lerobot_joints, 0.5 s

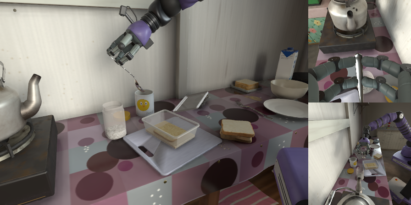R joints -50 38 23 77 43 50 3, 175 661 276, -52 59 -62, 76 65 -1, 7, tips 18 -13 130, 18 11 130, -18 11 130, -18 -10 130. Torso joints 502. Camera -332 322 374, 86 34 -38, 36 -93 -3
{"j1.pos": -50.2, "j2.pos": 38.0, "j3.pos": 23.4, "j4.pos": 77.2, "j5.pos": 42.9, "j6.pos": 50.3, "j7.pos": 2.7, "grip.pos": 6, "thumb_x.pos": 18.4, "thumb_y.pos": -12.7, "thumb_z.pos": 130.1, "index_x.pos": 18.4, "index_y.pos": 10.6, "index_z.pos": 130.4, "middle_x.pos": -18.4, "middle_y.pos": 10.6, "middle_z.pos": 129.9, "ring_x.pos": -18.4, "ring_y.pos": -10.3, "ring_z.pos": 130.1, "t1.pos": 501.7}

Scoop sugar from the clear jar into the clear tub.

{"j1.pos": -52.0, "j2.pos": 41.7, "j3.pos": 27.3, "j4.pos": 74.6, "j5.pos": 49.8, "j6.pos": 40.4, "j7.pos": 2.0, "grip.pos": 0, "thumb_x.pos": 18.4, "thumb_y.pos": -10.8, "thumb_z.pos": 128.8, "index_x.pos": 18.4, "index_y.pos": 4.6, "index_z.pos": 126.4, "middle_x.pos": -18.4, "middle_y.pos": 7.8, "middle_z.pos": 128.5, "ring_x.pos": -18.4, "ring_y.pos": -7.3, "ring_z.pos": 128.0, "t1.pos": 501.7}
